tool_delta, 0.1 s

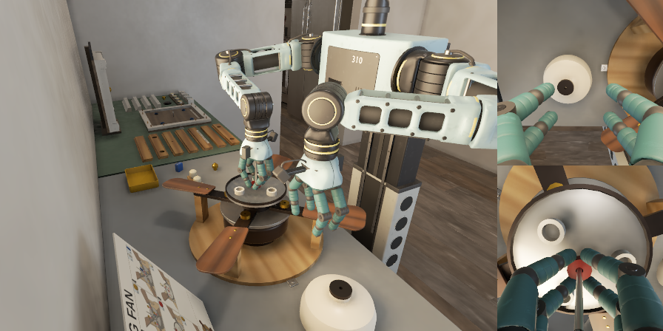R 17 454 787, 0 100 0, 78 0 -63, 4, tips 18 -12 131, 19 8 132, -19 11 131, -19 -10 132. L 123 371 507, 0 100 0, -42 0 91, 55, tips 19 36 131, 19 -35 131, -19 -35 131, -19 36 130. Base. Camera 631, 0 46 89, 100 1 0

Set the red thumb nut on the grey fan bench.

R500499501500500441497t500512495i500486492m500485493r500517491 L500500500500500500499t500500500i500500500m500500500r500500500 B500500500
